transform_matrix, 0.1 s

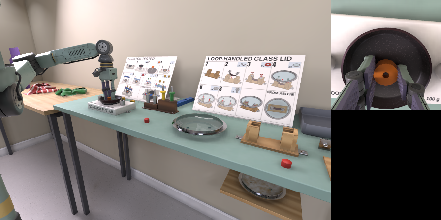R 660 -82 69, 0 0 -100, -18 -98 0, 29. Base. Camera -68 -664 274, 89 33 -31, 34 -94 -2
matrix: 0.984 -0.180 -0.004 0.660 -0.180 -0.984 -0.001 -0.082 -0.004 0.002 -1.000 0.069; gripper: 0.029
base: 0.000 0.000 0.000

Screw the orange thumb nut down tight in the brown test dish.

matrix: 0.804 -0.595 -0.007 0.662 -0.595 -0.804 -0.002 -0.082 -0.005 0.006 -1.000 0.069; gripper: 0.019
